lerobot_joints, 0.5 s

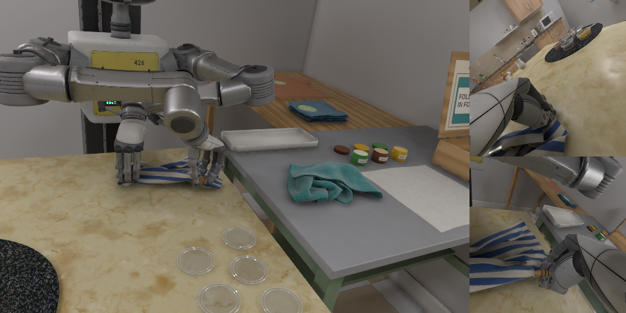R joints 92 33 -72 84 124 -67 -51, 606 72 796, -1 0 -100, -44 90 0, 15, tips 15 33 136, 26 62 137, 7 66 137, -11 54 131. L joints 91 31 -88 130 38 -87 106, 518 -102 775, 16 -5 -99, -93 31 -17, 0, tips 19 -52 133, 26 -58 137, 6 -52 133, -11 -51 131. Torso joints 464. Base. Camera 1307 -284 1245, -76 48 -44, 48 87 13
{"right_j1.pos": 91.8, "right_j2.pos": 33.0, "right_j3.pos": -72.3, "right_j4.pos": 84.1, "right_j5.pos": 124.3, "right_j6.pos": -67.5, "right_j7.pos": -51.3, "right_grip.pos": 15, "right_thumb_x.pos": 15.5, "right_thumb_y.pos": 32.6, "right_thumb_z.pos": 135.6, "right_index_x.pos": 26.1, "right_index_y.pos": 61.9, "right_index_z.pos": 136.6, "right_middle_x.pos": 6.9, "right_middle_y.pos": 65.9, "right_middle_z.pos": 137.3, "right_ring_x.pos": -11.0, "right_ring_y.pos": 53.6, "right_ring_z.pos": 131.1, "left_j1.pos": 90.6, "left_j2.pos": 30.7, "left_j3.pos": -87.8, "left_j4.pos": 130.0, "left_j5.pos": 38.1, "left_j6.pos": -86.9, "left_j7.pos": 106.1, "left_grip.pos": 0, "left_thumb_x.pos": 18.9, "left_thumb_y.pos": -51.8, "left_thumb_z.pos": 132.5, "left_index_x.pos": 25.6, "left_index_y.pos": -57.9, "left_index_z.pos": 136.8, "left_middle_x.pos": 5.9, "left_middle_y.pos": -51.7, "left_middle_z.pos": 133.1, "left_ring_x.pos": -11.2, "left_ring_y.pos": -51.3, "left_ring_z.pos": 131.5, "t1.pos": 464.5, "forward.pos": 0.0, "left.pos": 0.0, "turn_left.pos": 0.0}

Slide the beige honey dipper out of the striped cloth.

{"right_j1.pos": 92.2, "right_j2.pos": 30.2, "right_j3.pos": -71.8, "right_j4.pos": 79.4, "right_j5.pos": 124.0, "right_j6.pos": -68.6, "right_j7.pos": -51.9, "right_grip.pos": 1, "right_thumb_x.pos": 19.5, "right_thumb_y.pos": 64.7, "right_thumb_z.pos": 124.6, "right_index_x.pos": 21.7, "right_index_y.pos": 43.3, "right_index_z.pos": 129.6, "right_middle_x.pos": 5.7, "right_middle_y.pos": 52.8, "right_middle_z.pos": 132.3, "right_ring_x.pos": -11.0, "right_ring_y.pos": 53.5, "right_ring_z.pos": 131.1, "left_j1.pos": 90.1, "left_j2.pos": 30.4, "left_j3.pos": -88.3, "left_j4.pos": 129.8, "left_j5.pos": 37.7, "left_j6.pos": -86.7, "left_j7.pos": 106.1, "left_grip.pos": 0, "left_thumb_x.pos": 19.9, "left_thumb_y.pos": -63.8, "left_thumb_z.pos": 127.5, "left_index_x.pos": 21.9, "left_index_y.pos": -41.4, "left_index_z.pos": 130.9, "left_middle_x.pos": 5.7, "left_middle_y.pos": -50.7, "left_middle_z.pos": 132.2, "left_ring_x.pos": -11.2, "left_ring_y.pos": -51.2, "left_ring_z.pos": 131.4, "t1.pos": 464.0, "forward.pos": 0.0, "left.pos": 0.0, "turn_left.pos": 0.0}
